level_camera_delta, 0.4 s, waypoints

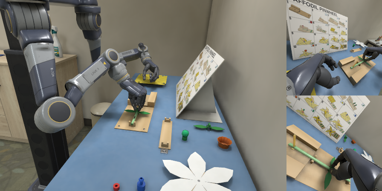R -16 364 710, 1 100 0, 98 -1 -20, 0, tips 15 38 124, 16 54 125, 6 45 62, -10 43 56, -22 42 51. L 35 327 1008, -33 62 -72, -91 0 42, 26, tips 15 -26 125, 24 -68 125, 6 -67 125, -10 -41 66, -21 -39 60. Base. Camera 1182, 1 39 92, 100 -3 0

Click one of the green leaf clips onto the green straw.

R500496500499500501500t500509497i501494498m500500500r500500500l501500500 L501500500500500500499t500500500i500500500r500500500l500500500
